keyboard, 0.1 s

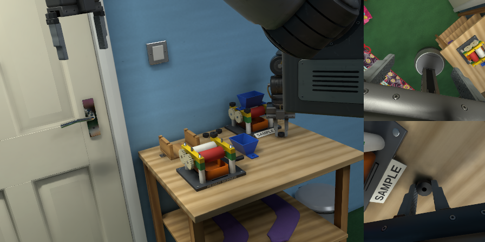R 342 593 1356, 0 100 0, 96 0 -29, 27. L -229 93 791, 0 100 0, 53 0 85, 110. Base. Camera 611, -4 34 94, 99 12 0

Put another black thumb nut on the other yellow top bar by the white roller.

R> a3 r11 s2 q2 x9
